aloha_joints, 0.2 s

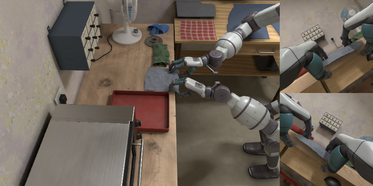R joints 46 46 -53 115 -43 -42 87, 715 -117 808, 73 16 -67, 65 15 75, 54, tips 21 21 153, 29 95 155, 6 96 155. L joints 27 13 -24 115 -25 -29 35, 713 31 812, 73 -15 -67, -66 14 -74, 54, tips 21 -21 153, 30 -95 155, 6 -96 155. Torso joints 438. Base. Camera 791 1004 1855, 9 -67 -74, -100 -9 -4
[0.468, 0.222, -0.427, 1.999, -0.440, -0.504, 0.613, 0.45, 0.021, -0.021, 0.153, 0.030, -0.095, 0.155, 0.006, -0.096, 0.155, 0.802, 0.795, -0.924, 2.016, -0.749, -0.732, 1.512, 0.46, 0.021, 0.021, 0.153, 0.029, 0.095, 0.155, 0.006, 0.096, 0.155, 0.438, 0.000, 0.000, 0.000]

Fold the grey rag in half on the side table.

[0.469, 0.222, -0.427, 1.999, -0.440, -0.505, 0.613, 0.45, 0.021, -0.021, 0.153, 0.029, -0.095, 0.155, 0.006, -0.096, 0.155, 0.807, 0.793, -0.925, 2.009, -0.739, -0.729, 1.508, 0.44, 0.021, 0.021, 0.153, 0.029, 0.094, 0.154, 0.006, 0.094, 0.154, 0.437, 0.000, 0.000, 0.000]
